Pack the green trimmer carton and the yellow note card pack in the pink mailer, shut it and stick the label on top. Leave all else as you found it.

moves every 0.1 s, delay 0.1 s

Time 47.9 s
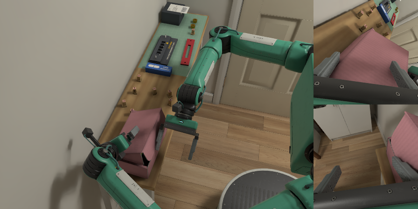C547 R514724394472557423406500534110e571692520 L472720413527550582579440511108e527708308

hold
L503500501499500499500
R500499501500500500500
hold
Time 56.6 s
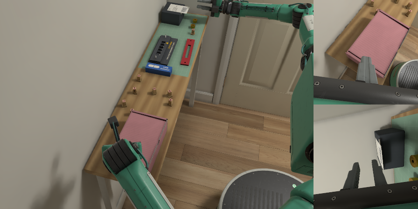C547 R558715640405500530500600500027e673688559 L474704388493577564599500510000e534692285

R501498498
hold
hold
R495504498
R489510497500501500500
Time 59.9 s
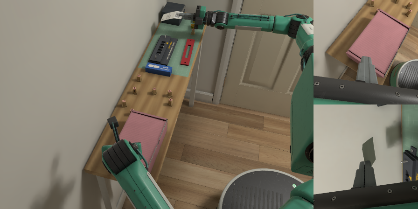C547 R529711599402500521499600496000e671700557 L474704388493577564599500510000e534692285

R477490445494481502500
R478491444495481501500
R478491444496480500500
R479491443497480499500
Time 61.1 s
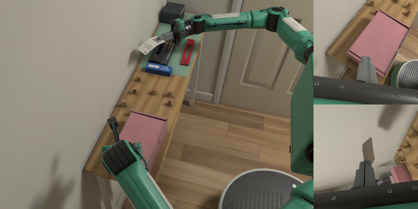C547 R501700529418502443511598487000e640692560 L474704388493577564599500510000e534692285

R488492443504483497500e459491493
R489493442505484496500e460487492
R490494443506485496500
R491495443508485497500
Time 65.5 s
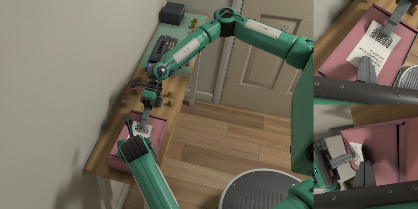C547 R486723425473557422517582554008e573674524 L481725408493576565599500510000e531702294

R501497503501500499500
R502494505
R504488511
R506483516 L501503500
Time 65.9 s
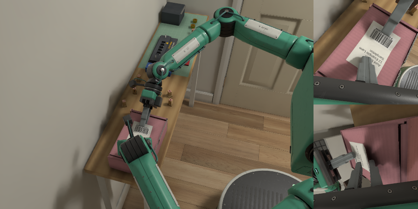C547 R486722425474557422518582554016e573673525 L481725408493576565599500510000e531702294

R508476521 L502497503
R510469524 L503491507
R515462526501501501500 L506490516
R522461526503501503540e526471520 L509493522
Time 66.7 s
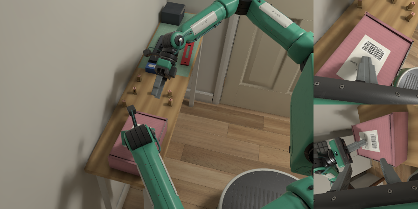C547 R498700443468560426516580558061e592653539 L484724417493577564599500510000e528702300

R546482505510506509500
R544483505510506509500 L501503500
R535487504508505507500 L501497502
R525490503505503505500 L503492506
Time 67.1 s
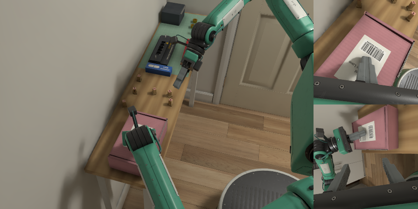C547 R519691446452564440511573568070e610633542 L484725417493576564599501510000e528703300

R513495501503501503500 L505490515
R505498501 L508494522
R501499500 L508501520e494499514
L505506512
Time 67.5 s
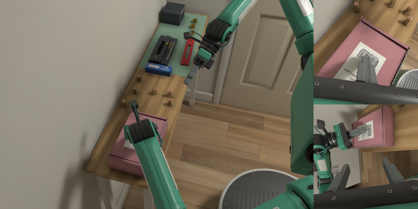C547 R526688447447564444509570571070e618624540 L486723423493577564599500510000e526702305

L503508505
L502508501
L501504499
L501503499
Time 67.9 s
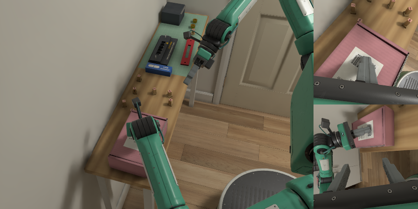C547 R526688447447564444509570571070e618624540 L487725427493576564599500510000e525702307

L501494499
L501484498499500499540
L503469493500498500540
L506462485500496500540
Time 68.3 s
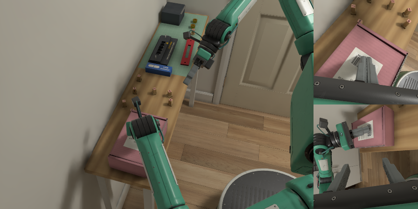C547 R526688447447564444509570571070e618624540 L487723426493577564599500510010e525701307

L509462474500493500538
L511466464500490500500
L512470458500488500500
L513472457500488500500
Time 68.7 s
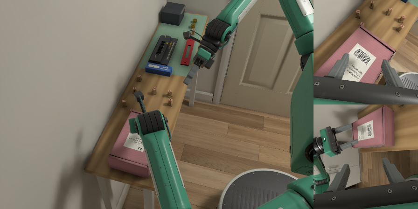C547 R526688447447564444509570571070e618624540 L490708416487577563598500520070e527694298

L513473458500488500500
L512474459500488500500
L510479467500490500500
L508485477500493500500
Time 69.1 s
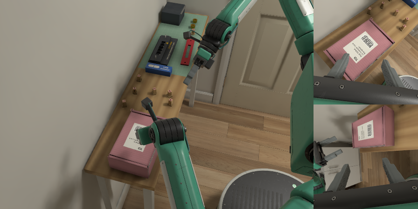C547 R526688447447564444509570571070e618624540 L495697398476577560593500538070e535688283

L504492488
L502497496
hold
hold
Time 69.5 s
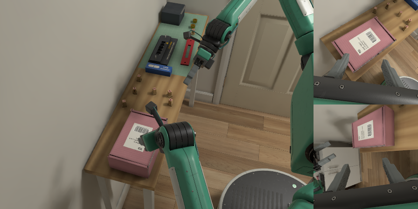C547 R526688447447564444509570571070e617624540 L497693392472577558590500543070e539686278

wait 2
L501499501
R501500499 L501499502
hold
R501499499
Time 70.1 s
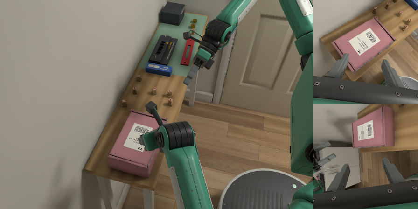C547 R526688446447564444509570571070e617624540 L497693392472577558590500543070e539686278

hold
hold
hold
hold
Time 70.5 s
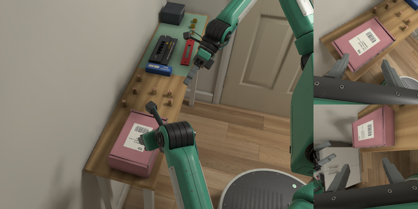C547 R526688446447564444509570571070e617624540 L497693392472577558590500543070e539686279

hold
hold
hold
hold
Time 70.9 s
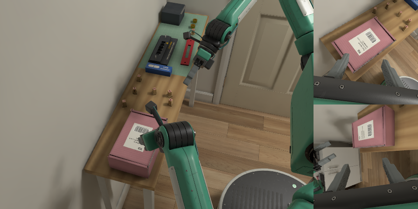C547 R526688446447564444509570571070e617624540 L497693392472577558590500543070e539686279

done
